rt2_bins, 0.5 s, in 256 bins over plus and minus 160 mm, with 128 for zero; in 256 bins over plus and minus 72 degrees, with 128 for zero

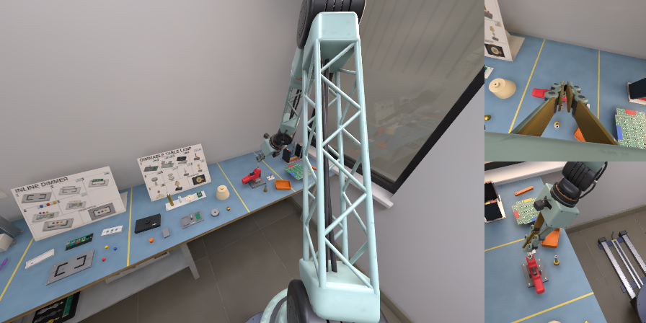R 804 -360 223, 58 3 -81, 5 -100 0, 7. Camera 58 169 866, 71 -38 -59, -47 -88 0

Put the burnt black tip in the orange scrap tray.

0 93 90 140 128 140 123 255
